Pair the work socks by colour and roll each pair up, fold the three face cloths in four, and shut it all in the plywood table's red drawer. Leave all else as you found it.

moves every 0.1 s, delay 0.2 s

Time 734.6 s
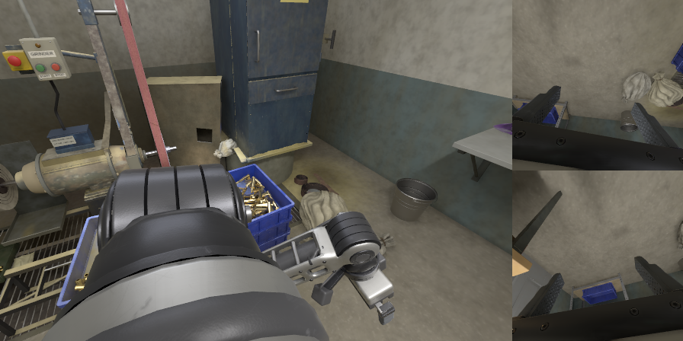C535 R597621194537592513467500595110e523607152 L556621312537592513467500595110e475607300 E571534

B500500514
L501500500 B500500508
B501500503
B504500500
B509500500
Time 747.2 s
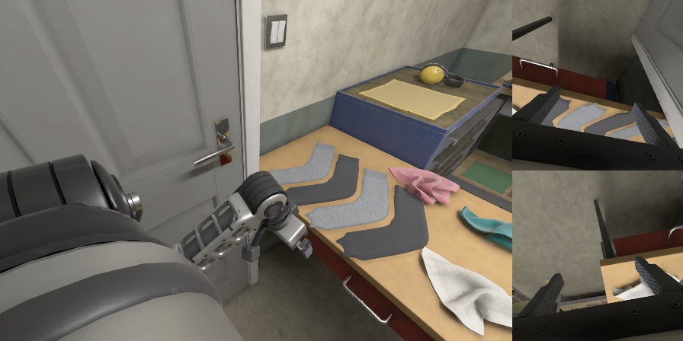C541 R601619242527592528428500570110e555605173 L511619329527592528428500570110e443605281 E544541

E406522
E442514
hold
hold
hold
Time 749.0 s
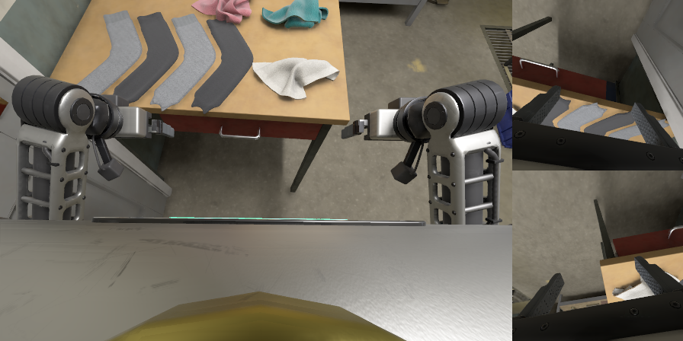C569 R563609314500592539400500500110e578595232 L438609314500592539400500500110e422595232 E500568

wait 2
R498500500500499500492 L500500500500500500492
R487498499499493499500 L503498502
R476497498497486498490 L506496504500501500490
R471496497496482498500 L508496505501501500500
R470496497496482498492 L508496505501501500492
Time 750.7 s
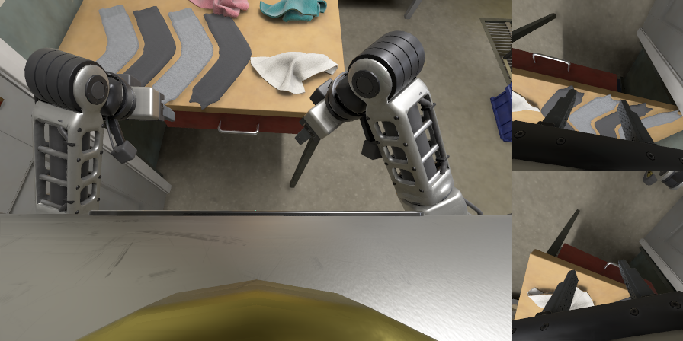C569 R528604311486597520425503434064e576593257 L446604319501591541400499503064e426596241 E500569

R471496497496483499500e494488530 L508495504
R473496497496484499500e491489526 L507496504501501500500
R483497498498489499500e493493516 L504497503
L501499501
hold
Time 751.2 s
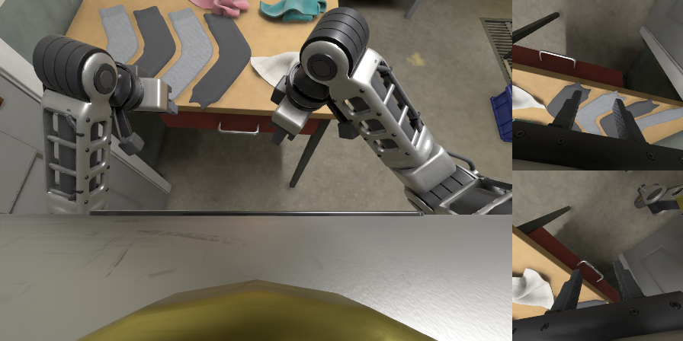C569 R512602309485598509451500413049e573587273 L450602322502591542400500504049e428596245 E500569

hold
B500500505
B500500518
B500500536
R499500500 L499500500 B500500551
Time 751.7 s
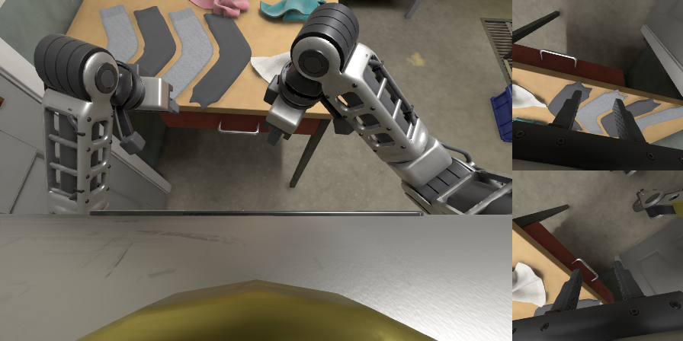C569 R511602309485599508454500411049e572586275 L450601322502591542400500505049e428596246 E500569

B500500558
L499500499 B500500558
B500500550
L500500500 B500500535
L501500501 B500500515
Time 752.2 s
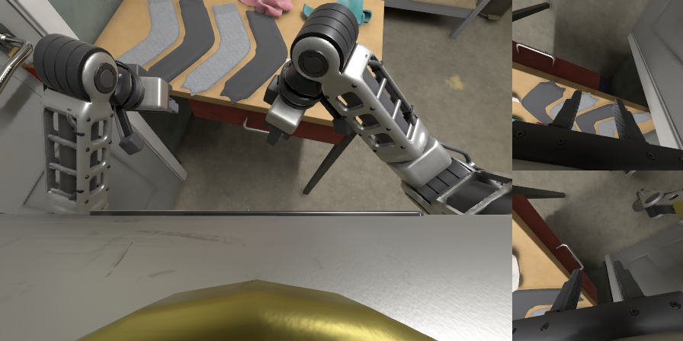C569 R511602309485599508454500411049e572586275 L450601322502591542400500505049e428596245 E500569

R501500500 L502500501 B507500502
B520500498
B535500499
B547500500
B555500501
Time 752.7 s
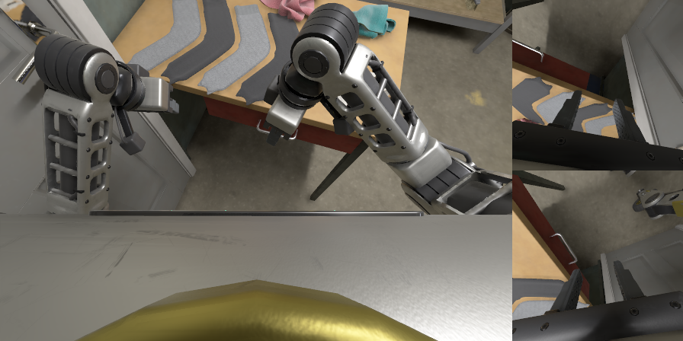C569 R511602309485598509454501411049e572586277 L450601322502590543400500505049e428596248 E500569

B559500501
B559500500
B554500500
B545500500
B533500500
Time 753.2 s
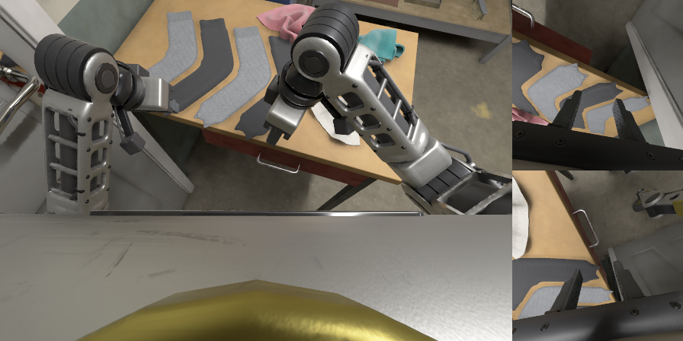C569 R511602309485599508454500411049e573586274 L450601322502591542400500505049e428596245 E500569

B518500500
B508500496
B510500483
B520499465
R501501502 L501501503 B530499451
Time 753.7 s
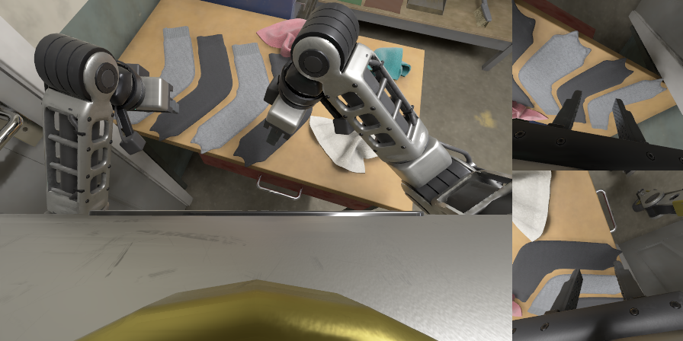C569 R511602309485599508454500411049e573586274 L450601322502591542400500505049e428596246 E500569

B534499446
B531499451
B522499466
B510499485
L499499498
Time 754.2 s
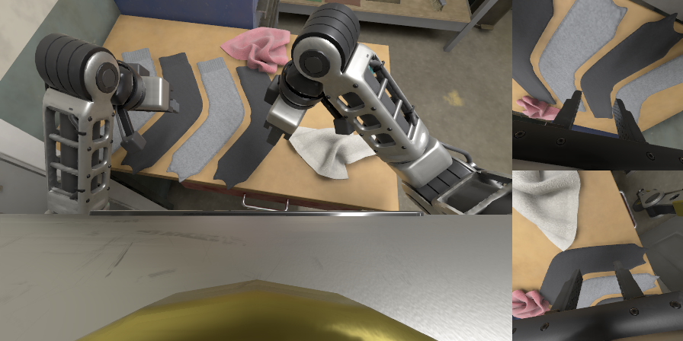C569 R511602309485599508454500411049e573586274 L450601322502591542400500505049e428596246 E500569

hold
hold
hold
hold
hold
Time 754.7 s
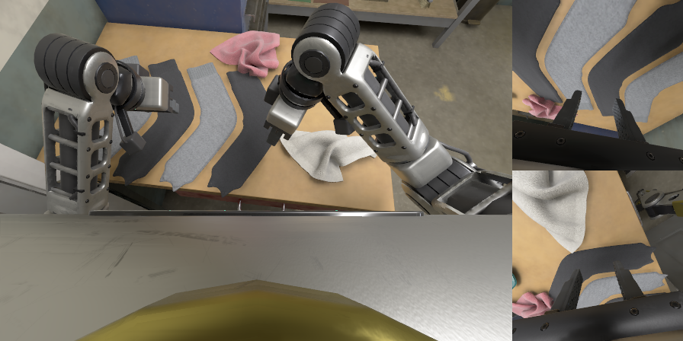C569 R511602309485599508454500411049e573586275 L450601322502591542400500505049e428596246 E500569

E503492
E512474
E521456
E524452
hold
hold
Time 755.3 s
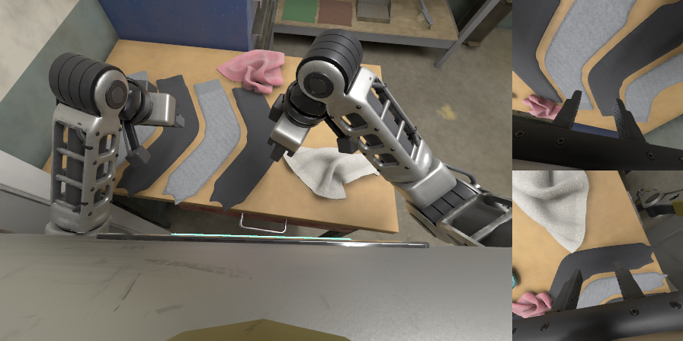C564 R514603307485599509450500413049e574588270 L454603322504591542400500508049e429597247 E502564

hold
hold
hold
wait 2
R507500503501506501500e510498498 L505502502501503500500
R514500506503513503500e520495496 L509504503501507500500
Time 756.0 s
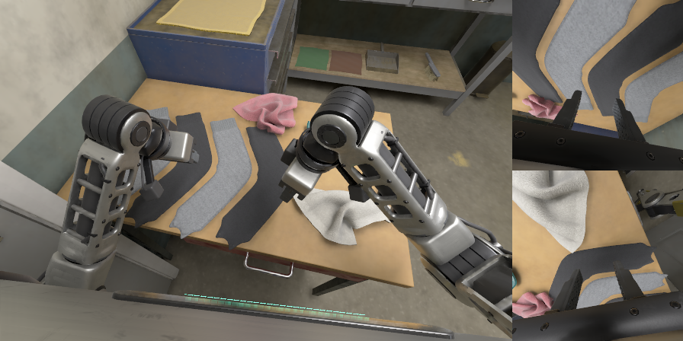C558 R518606304486599510445500416049e576590264 L459605323506591542401500514049e430600250 E506557

R518500508504516503500e524493495 L511505503501509500500
R517500508504515503500e523492494 L511504504501509499500
R516500508503515503500e522492494 L510504504501508499500
R517500507503515503500e521492493 L511504504501508499500
R517500507504515503500e517495491 L511505504502509500500
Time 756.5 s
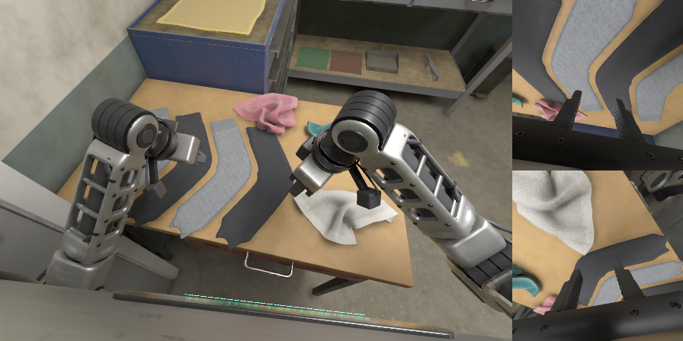C558 R524605307485597517431502428049e585587262 L463606324510590543403500524049e429599250 E506557

R517500507504516503500 L510505504502509500500
R517499508504516503500 L510504503501508499500
R516500507503514503500 L510504503501507499500
R510500505502509502500 L507503502501505500500
hold
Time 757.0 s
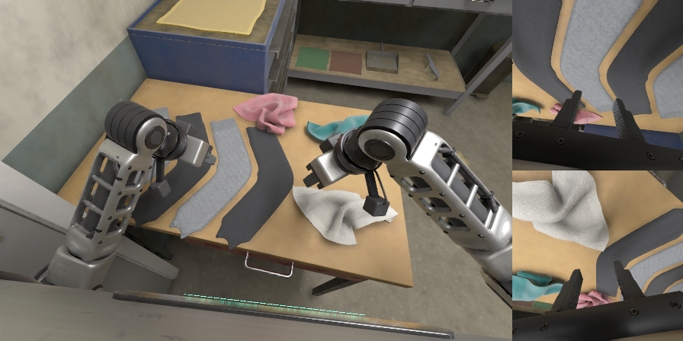C558 R534605311486595529412501453049e594585257 L469609327519589542409500540049e428599251 E506557

hold
R500500500
B500500501
B500500511
B500500526
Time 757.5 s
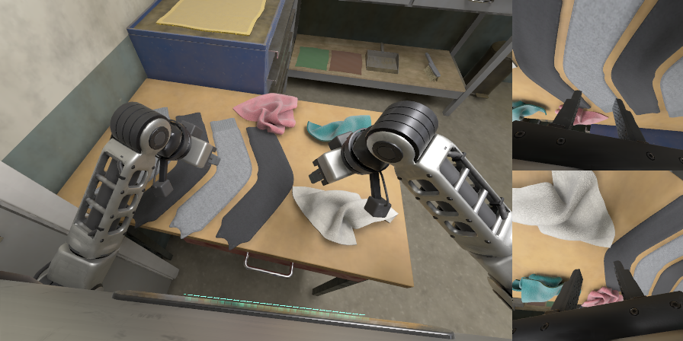C558 R537605313486594531408500460049e595585255 L471610327521588542410500545049e428599251 E506557

L499500500 B500500537
B500500534
B500500519
B500500505
B500500501
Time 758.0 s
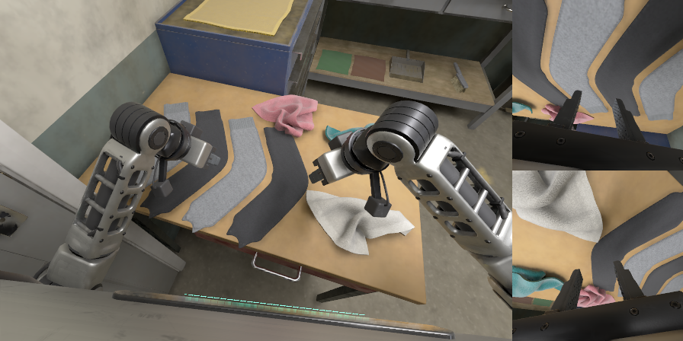C558 R537605313486594531408500460049e595585254 L471610327521588542410500544049e428599251 E506557

B500500503
B500500505
B500500507
B500500509
B500500510
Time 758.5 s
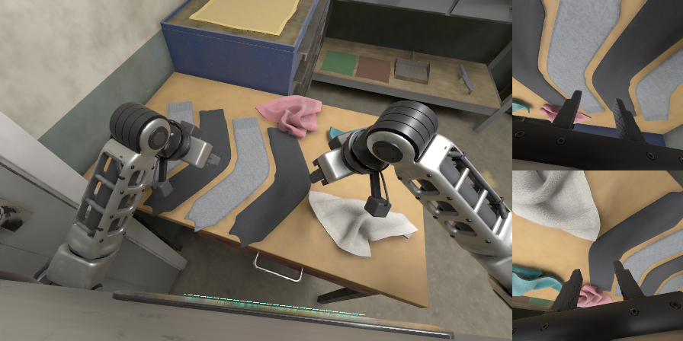C558 R537605313486594531408500460049e595585255 L470610327521588542410500544049e428599251 E506557

B500500511
B500500513
B500500514
B500500515
B500500516
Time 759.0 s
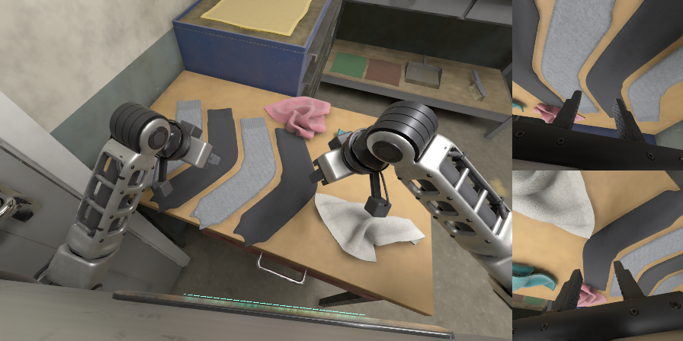C558 R537605313486594531408500460049e595585254 L470610327521588542410500544049e428599251 E506557

B500500517
B500500517
B500500517
B500500517
B500500518
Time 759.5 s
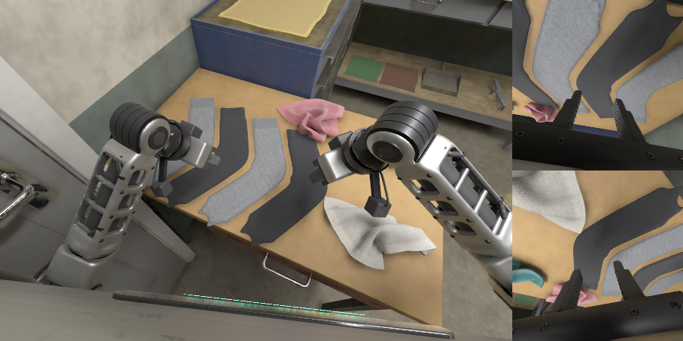C558 R537605313486594531408500460049e595585254 L471610327521588542410500544049e428599251 E506557

B500500518
B500500517
B500500516
B500500516
B500500515
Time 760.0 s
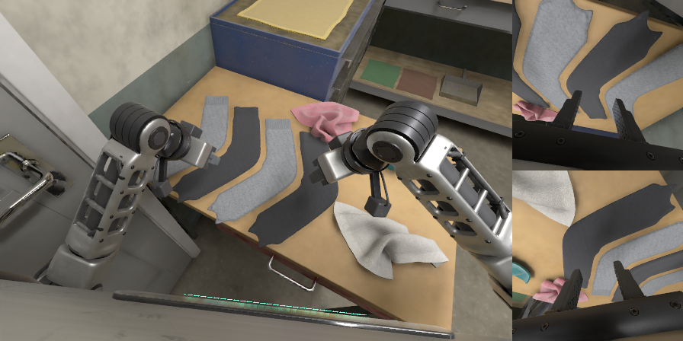C558 R537605313486594531408500460049e595585254 L471610327521588542410500544049e428599251 E506557

B500500514
B500500513
B500500512
B500500511
B500500510
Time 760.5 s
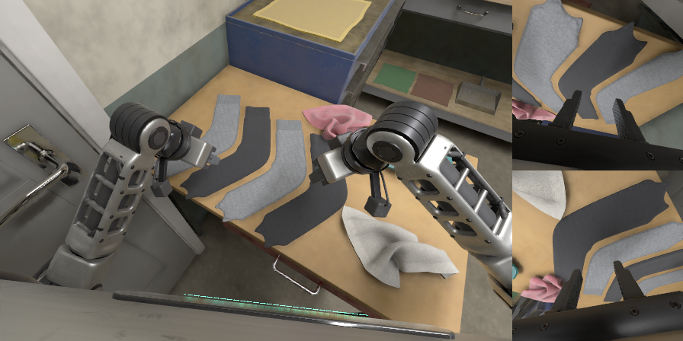C558 R537605313486594531408500460049e595585255 L470610327521588542410500544049e428599251 E506557

B500500508
B500500506
B500500504
B500500503
hold
